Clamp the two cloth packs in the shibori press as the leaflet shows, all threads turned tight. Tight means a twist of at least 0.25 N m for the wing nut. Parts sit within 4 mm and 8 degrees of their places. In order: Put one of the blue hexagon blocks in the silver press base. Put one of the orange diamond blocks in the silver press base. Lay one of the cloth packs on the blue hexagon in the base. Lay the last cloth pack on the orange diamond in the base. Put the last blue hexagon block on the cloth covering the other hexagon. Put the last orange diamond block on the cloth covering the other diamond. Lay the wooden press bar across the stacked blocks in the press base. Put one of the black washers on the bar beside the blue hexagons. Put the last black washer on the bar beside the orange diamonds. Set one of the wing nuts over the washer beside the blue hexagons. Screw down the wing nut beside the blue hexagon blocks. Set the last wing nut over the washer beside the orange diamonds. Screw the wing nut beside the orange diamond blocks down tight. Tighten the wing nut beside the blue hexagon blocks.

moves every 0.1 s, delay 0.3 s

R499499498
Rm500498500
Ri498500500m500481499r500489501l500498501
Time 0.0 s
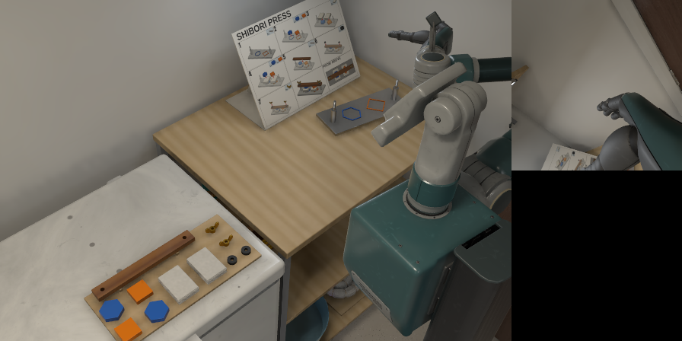C545 R593685549461524589591500540096t515488623i521606624m504606625r487607622l472604602e668673490

Ri496500500m500456485r500458494l502476507
Ri495500500m502444462r502436467l506446496
Rm502458456r503448447l507438468
Ri498500500m502481468r502475456l504461454
Rl502488462
Rm500498493
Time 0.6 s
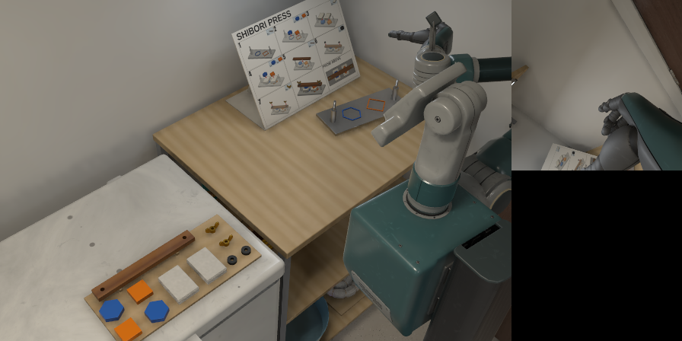C545 R593685549461524589591500540073t515488623i516605624m505548592r489543592l477551599e668673490

Rm500500495r500501495l501500494
Rr500500498l500500498 B499499504
Rr500500498 B498497514
Rr500500498 B496494528
Rr500500498 B494492542
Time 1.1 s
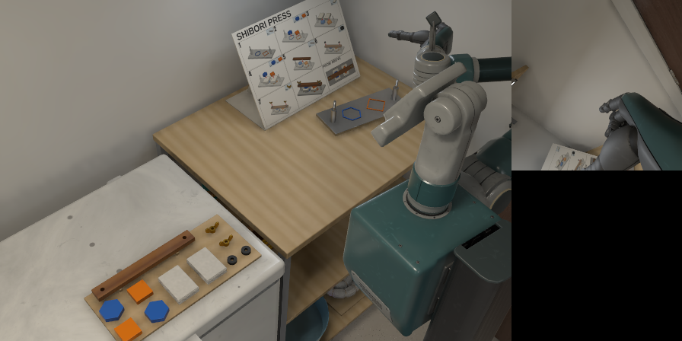C545 R593685549461524589591500541072t515488623i516605624m506543575r490540568l479539560e668673491

Rr500501499 B492489555
Rr500501499 B490487565
B490485572
B489484576
B489484578
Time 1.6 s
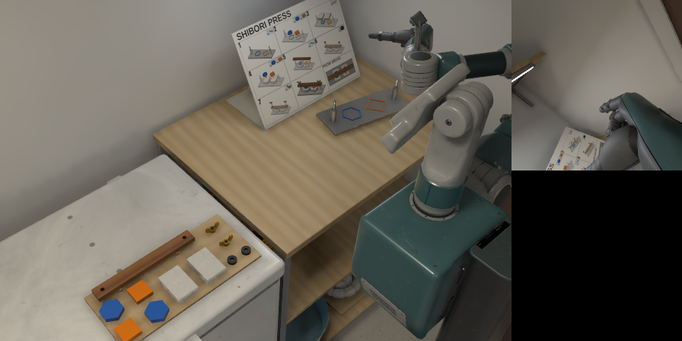C545 R576685549447524581584500555072t515488623i516605624m506544574r490540567l478539560e659673503

B489484578
B490485574
B491486567
B492488558
B493491547
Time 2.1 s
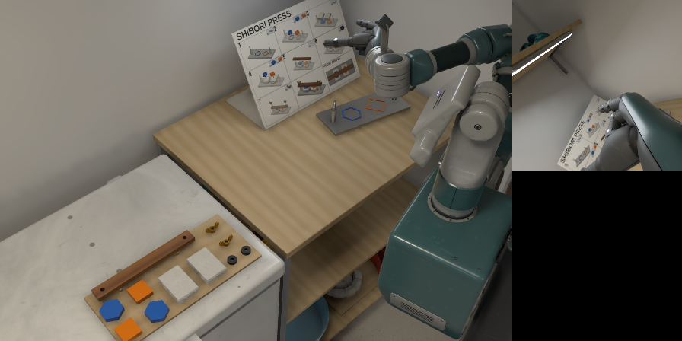C545 R547685543427524564566500575072t515488623i516605624m506544574r490540566l478539560e639673522

B495493534
B497496519
hold
hold
hold
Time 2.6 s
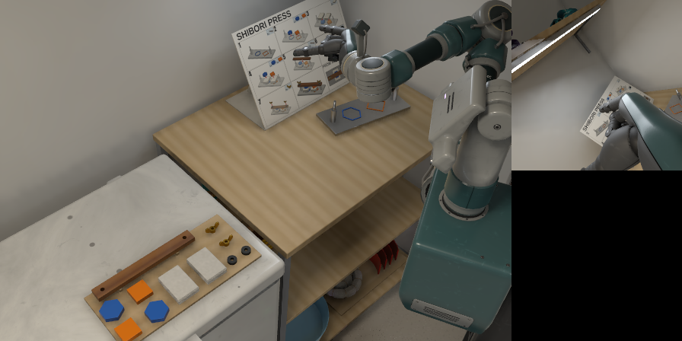C545 R531685537418524552553500585072t515488623i516605624m506544574r490540566l478539560e626673530

hold
hold
R500501498
R500506498e502511501
R500515498e502521501
R501522498e502528501
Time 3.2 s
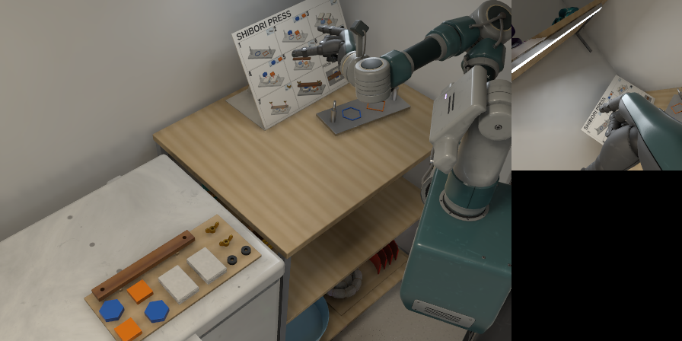C545 R532685537418524552553500585072t515488623i516605624m506544574r490540566l478539560e626673530

R501525498e502529502
R501525498e501528502
R500522498e501526501
R500515498e502523500
R500506498
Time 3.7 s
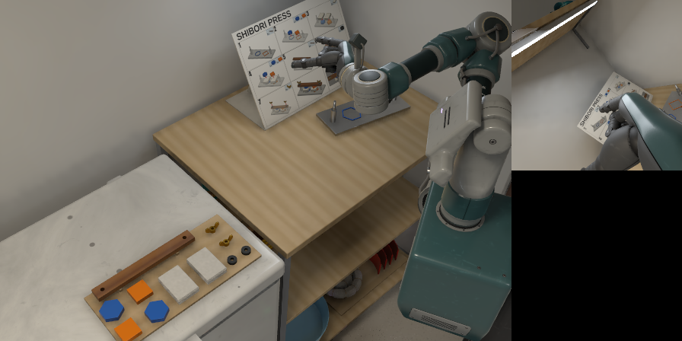C545 R532695537418524552553500585072t515488623i516605624m506544574r490540566l478539560e626684530

hold
hold
hold
hold
hold
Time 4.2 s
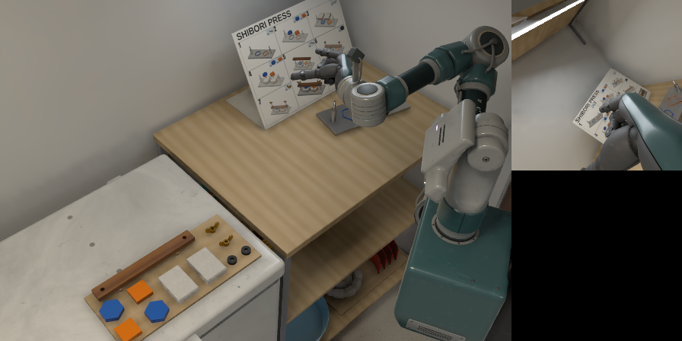C545 R532700537418524552553500585072t515488623i516605624m506544574r490540566l478539560e626688530

R500502498499500500500
R499505499496499500500
R498510501493499501500e505511503
R497516502489498502500e506513502
R495522501485497503500e507516503
R493527500480497504500e508520505
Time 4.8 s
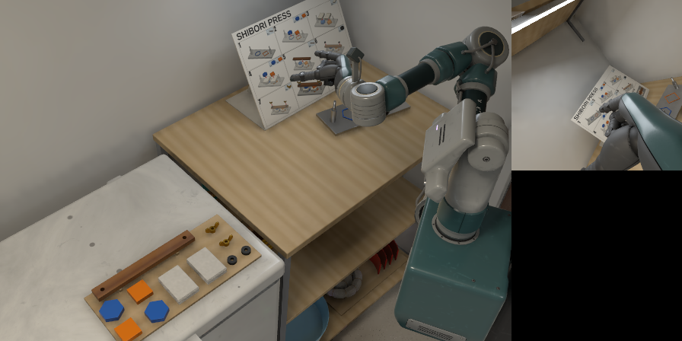C545 R531702537417527550553505585072t515488623i516605624m506544574r490540566l478539560e627690531

R492532498476496505500e509525505
R489535494472495506500e508528505
R487536488468495509500e507531505
R484537482463496510500e505534506
R481535475459496512500e504538506
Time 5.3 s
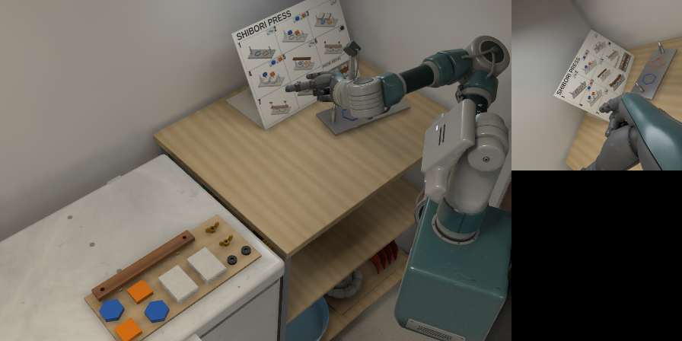C545 R527718537412535532545541579072t515488623i516605624m506544574r490540566l478539560e630698532

R477531468454496514500e500541505
R473523462451497515500
R470513457447498516500e493545506
R468502454443499517500e486551504
R465490452440499517500e480552503
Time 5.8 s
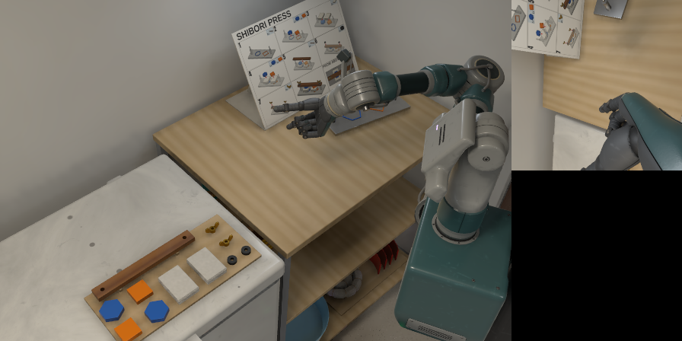C545 R516734522403526502525593528072t515488623i516605624m506544574r490540566l478539560e631713534

R465480457437500515500e479542501
R464470462434501513500e475539500
R465465471433501510500e470537498
R464462479432501506500e466535497
R462465488431501502500e462533495
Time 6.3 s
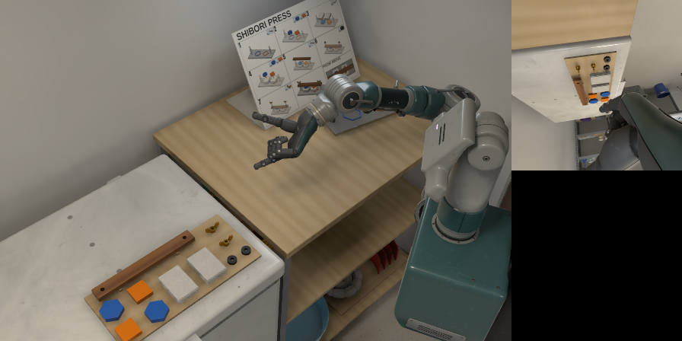C545 R499728501400493494499570428072t515488623i516605624m506544574r490540566l478539560e621736536

R459469493432500498500e457531493
R456478497433500494500e454526491
R453488496435499489500
R450500492439498484500
R448510485443497481500
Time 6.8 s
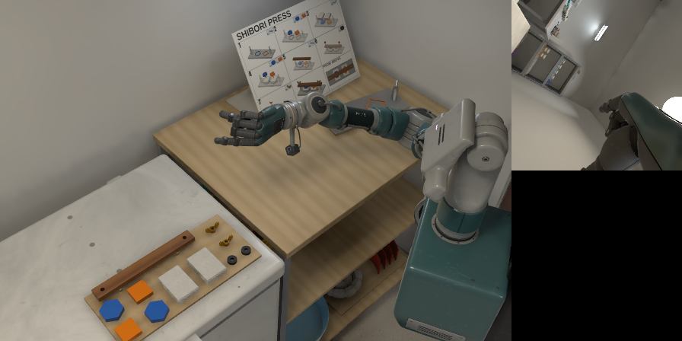C545 R478712496401494509494457410072t515488623i516605624m506544574r490540566l478539560e601751534

R449519477447497477500e449508484
R452527468452497474500e451505482
R456534459457497471500e453499482
R463537452463497470500e455494482
R471540447469498469500e458490482
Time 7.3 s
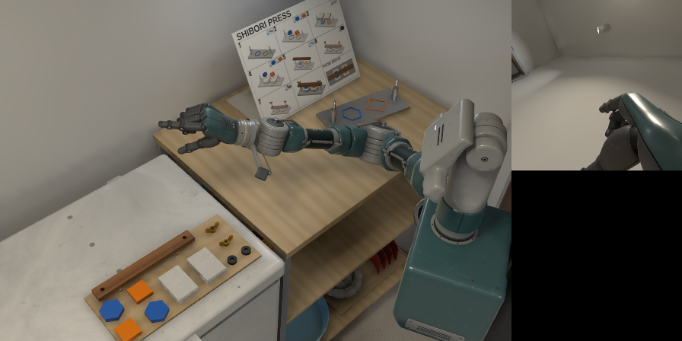C545 R452720487406534491467407485072t515488623i516605624m506544574r490540566l478539560e575755527

R480540445474499468500e461487482
R488539445479499469500e464485481
R495537448484499470500e468485482
R501534452489500472500e471484482
R505531457493500474500e474485483
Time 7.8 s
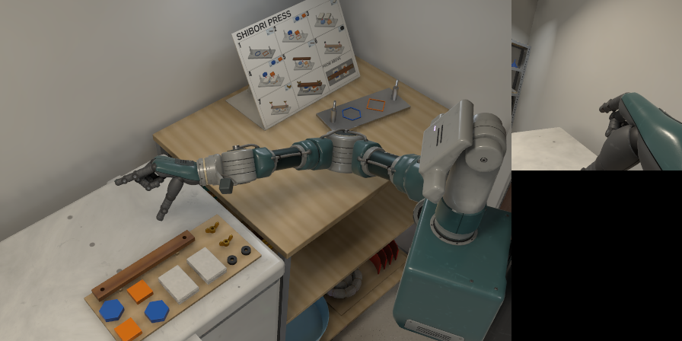C545 R438742460436566461423442528072t515488623i516605624m506544574r490540566l478539560e553751517

R508527463496501477500e477486483
R510523470499501480500e481488485
R511518476501500483500e485490487
R511514480501499486500e488492489
R508510485501500490500e491492492
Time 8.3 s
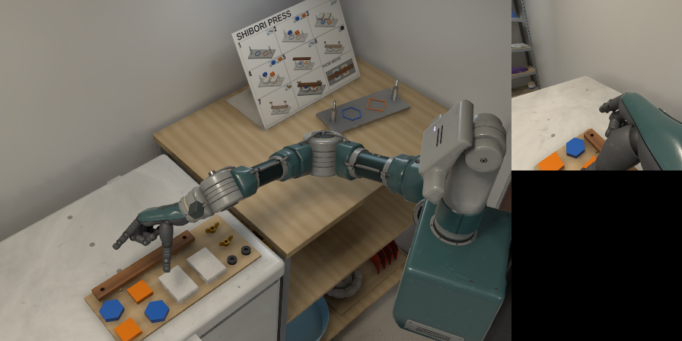C545 R442758439468582452407484534072t515488623i516605624m506544574r490540566l478539560e540744509

R506506490501500493500e494495494
R504503495501500496500e496498496
hold
hold
R500499499
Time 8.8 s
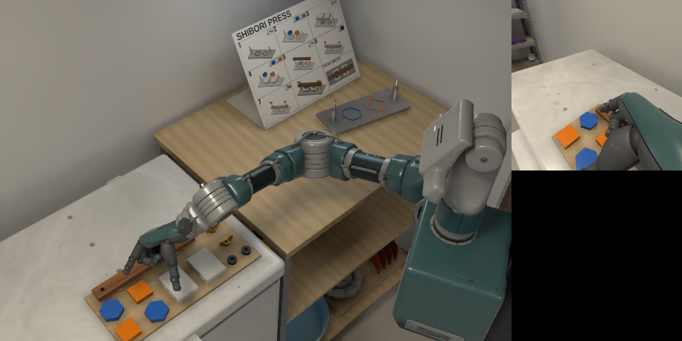C545 R446764432483586453406500534072t515488623i516605624m506544574r490540566l478539560e536741505

hold
hold
hold
R501500498
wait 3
R501509498t500504501i500497501
R501519498t500509501i500491501
R501524499t500511501i500489501
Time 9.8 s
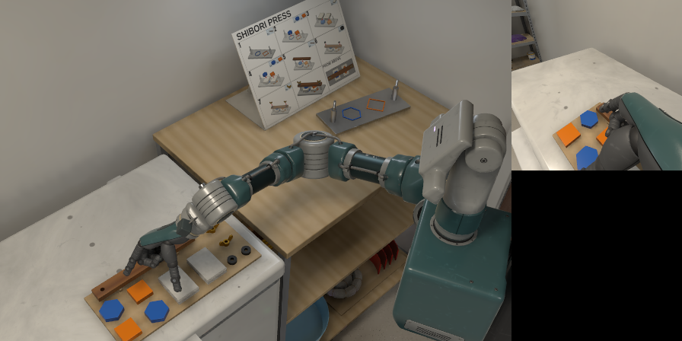C545 R446764432483587453406500534072t515488623i516605624m506544574r490540566l478539560e536741505

R500522499t500513500i500488500
R501514499t500512500i500488500
Rt500506501i500493501
Rt501521499i501478499m500500497r500500498l501500498
Rt500506500i500495500m501500500r500499500l501500500
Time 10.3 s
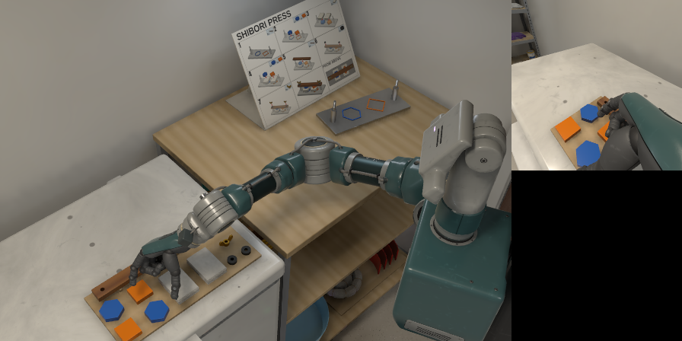C545 R447773432483587453406500534051t515502624i516592625m506544574r490540566l478539560e538746504

Rt501519498i501483498m500500498r500500498l500500498
R500500499t499492500i499510500m500500502r500500501l500500501
hold
hold
hold
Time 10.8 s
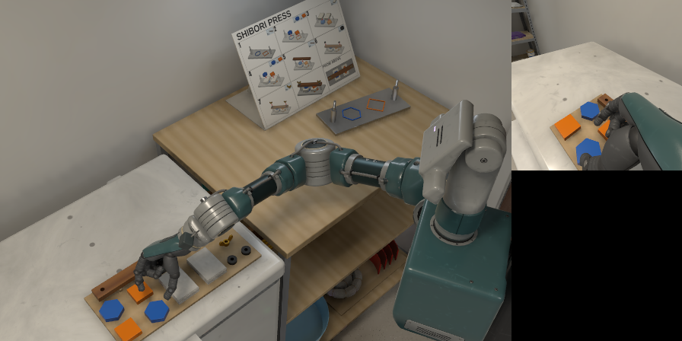C545 R447773432483587453406500534024t516520624i516573625m506544573r490540565l479539558e538746504

R501507498
R500514497
R500519496e501506498
R499518496501499500500e501506497
R499518497e502507497
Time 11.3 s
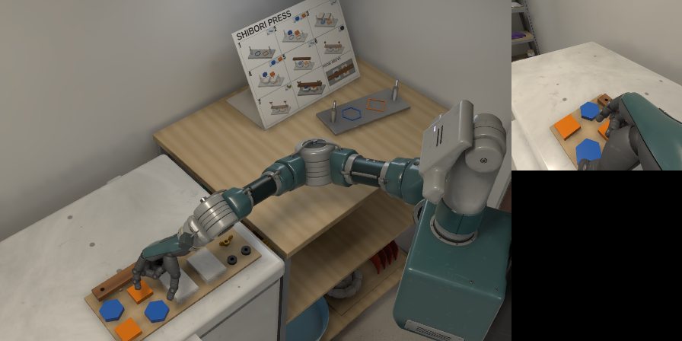C545 R447775432483587453406500534040t515509624i515585625m506544574r490540566l479539560e538748504

R500517497
R500513498
R501510498
R501510499
R500512499
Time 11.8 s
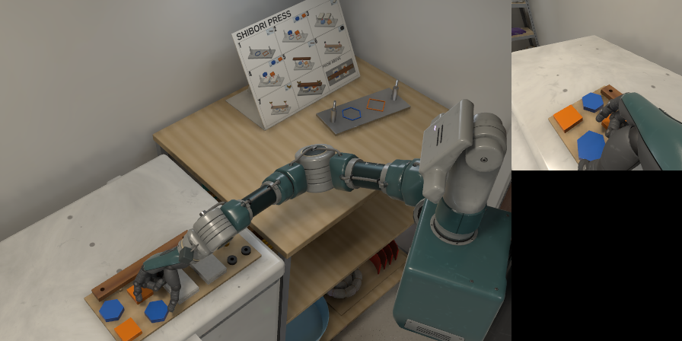C545 R446785431484587453406500533041t515509624i515585625m506544575r490540566l479539560e539751502

R500511499
R501508499
R501504499
hold
hold
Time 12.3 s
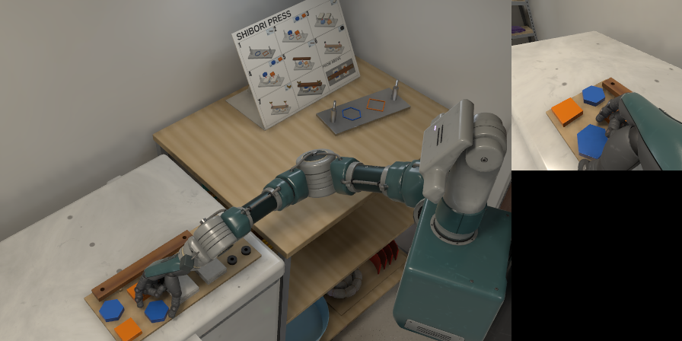C545 R446790431484587453406500533041t515509624i515585625m506544575r490540566l479539560e540754502

Rt500506500i499494500
hold
hold
R501500498500500500500t500499500i500495500
Ri500495500
Ri500495500
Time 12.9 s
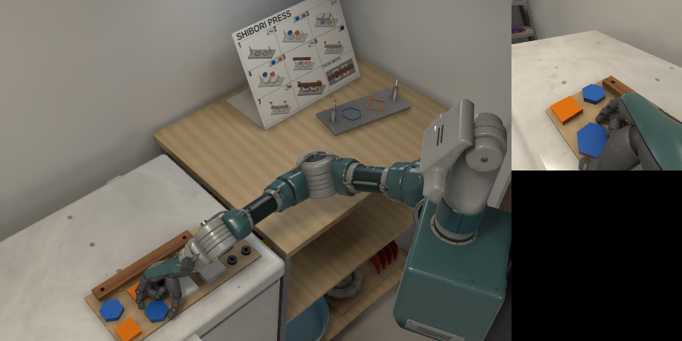C545 R446791431483587453406500533036t515512625i515582625m506544575r490540566l479539560e540754502

Ri500495500
Ri500495500
Ri500495500
Ri500495500
Ri500495500
Ri500494500
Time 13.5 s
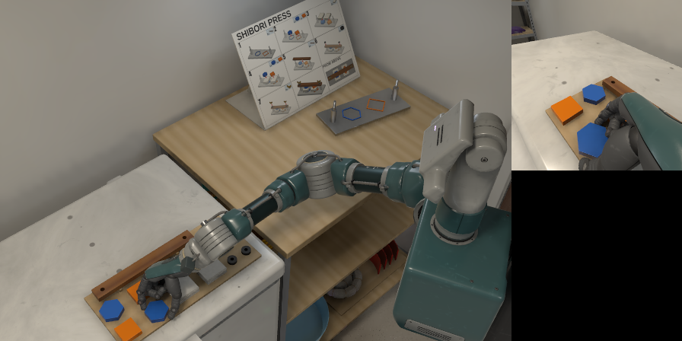C545 R446791431483587453406499533034t515511625i515576625m506544574r490540566l479539560e540754502

Ri500494500
Ri500494500
Rt500504500i500496499
Rt501512499i501490497m500500498r500500498l500500498
Rt502519498i502485496m500500497r500500497l501500497
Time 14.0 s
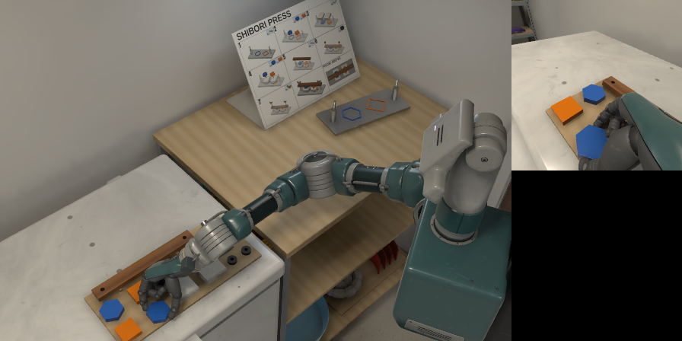C545 R446790431483587453406499533032t515510625i515571626m506544574r490540566l479539560e540754502

Rt501519497i502483495m500500497
Rt501519497i502482495m500500497r500500497l501501497
Rm500500497r500500497
Rm500500497l500500498
Rm500500497r500500497l500500498
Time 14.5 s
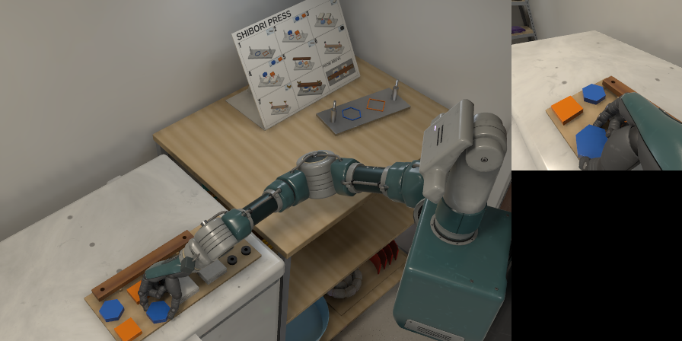C545 R446791431483587453406500533029t515513624i516570625m506544571r490540563l479539556e540754502

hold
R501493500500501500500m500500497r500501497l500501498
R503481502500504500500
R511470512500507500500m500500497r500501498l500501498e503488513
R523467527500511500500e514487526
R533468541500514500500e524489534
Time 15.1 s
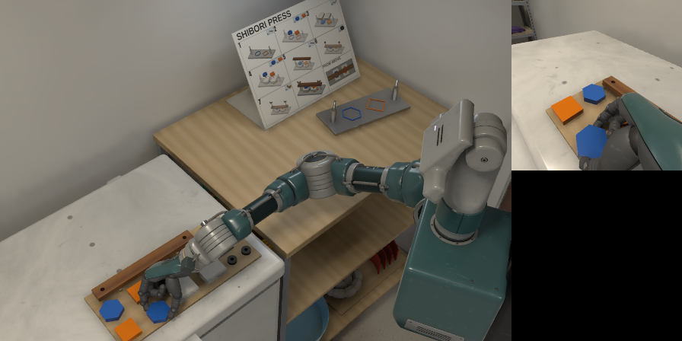C545 R446789431483587453406500534029t515513624i515570625m506544566r490540558l478540553e540753502

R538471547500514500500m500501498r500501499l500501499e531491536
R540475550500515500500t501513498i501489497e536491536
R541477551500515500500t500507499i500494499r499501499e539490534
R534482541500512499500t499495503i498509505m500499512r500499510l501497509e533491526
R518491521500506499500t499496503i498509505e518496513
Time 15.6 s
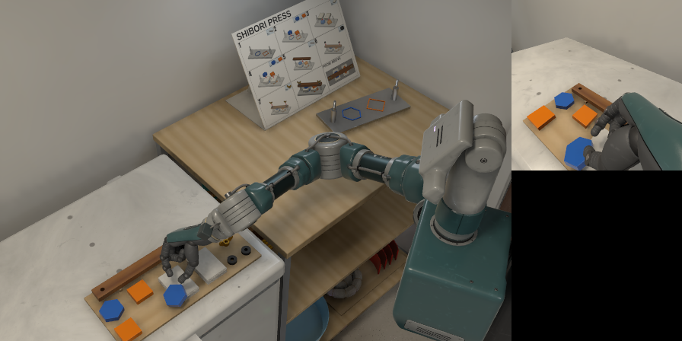C545 R460773449473586458415499553004t516530622i517553621m506544563r490541557l478542551e552748518

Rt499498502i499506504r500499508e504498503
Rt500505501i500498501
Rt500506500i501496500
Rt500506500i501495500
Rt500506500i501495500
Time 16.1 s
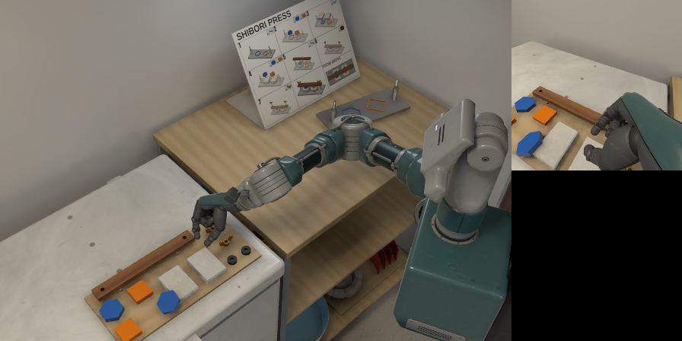C545 R470767463467586462424500565006t515530624i516559625m506543574r490540566l479539560e561745525

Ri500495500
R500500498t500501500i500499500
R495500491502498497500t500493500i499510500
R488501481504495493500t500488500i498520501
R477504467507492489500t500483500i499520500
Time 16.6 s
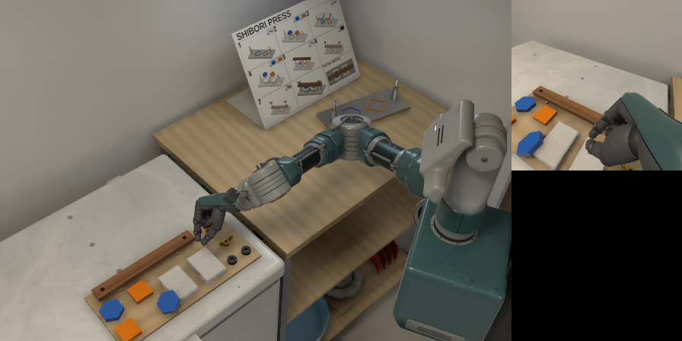C545 R470767463467586462424500565000t515538625i517552626m506544574r490540566l479539560e561745525

R469509456510490485500t500482500i499519499
R466516450511489483500t500482500i500517499e444483450
R467522450512490484500t500487500
R473522459510492487500
R480519469508493490500
